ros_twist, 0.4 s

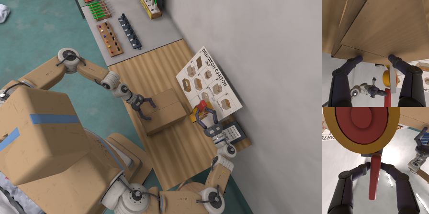R 529 -305 261, 49 87 -1, -85 47 -22, 15, tips 0 -16 145, 0 15 146. L 407 -76 119, 19 -69 -70, 96 27 -1, 60, tips 0 39 146, 0 -38 147. Base. Camera 130 -288 1133, 31 17 -94, 58 -82 4

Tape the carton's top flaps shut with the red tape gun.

right_twist: {linear: {x: 0.097, y: 0.172, z: -0.003}, angular: {x: -0.03, y: -0.01, z: -0.02}}
right_gripper: {position: 0.000}
right_thumb: {thumb_x: 0.000, thumb_y: 0.000, thumb_z: 0.000}
right_index: {index_x: 0.000, index_y: 0.000, index_z: 0.000}
left_twist: {linear: {x: 0.000, y: 0.000, z: 0.000}, angular: {x: 0.00, y: 0.00, z: 0.00}}
left_gripper: {position: 0.060}
left_thumb: {thumb_x: 0.000, thumb_y: 0.000, thumb_z: 0.000}
left_index: {index_x: 0.000, index_y: 0.003, index_z: 0.000}
cmd_vel: {linear: {x: 0.000, y: 0.000}, angular: {z: 0.000}}
